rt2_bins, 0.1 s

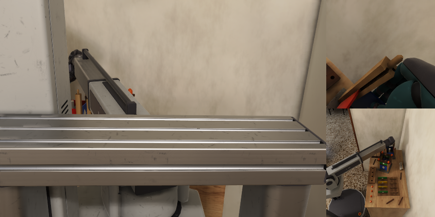R 750 385 1059, 1 -2 -100, 11 99 -2, 1, tips 15 38 122, 24 54 121, 6 53 123, -8 29 65, -17 31 56. Base. Camera -527 5 1492, 94 -6 -33, -5 -100 3

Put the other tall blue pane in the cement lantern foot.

0 128 128 128 128 128 128 248 128 127 128 128 129 128 128 129 128 128 128 128 128 128 128 128 128 128
